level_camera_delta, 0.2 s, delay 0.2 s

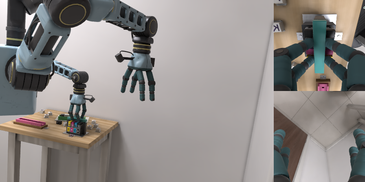R 15 135 824, 0 100 0, -51 0 86, 112, tips 19 -66 131, 19 66 131, -19 66 131, -19 -66 131. L -281 382 1288, 0 100 0, -26 0 -97, 15, tips 18 16 130, 19 -16 130, -19 -15 131, -19 16 131. Base. Camera 1269, 2 15 99, 99 -11 0

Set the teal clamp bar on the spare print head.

R500500500500500500500 L501484504500500500519t500513500i500488500m500486500r500513500 B500500500
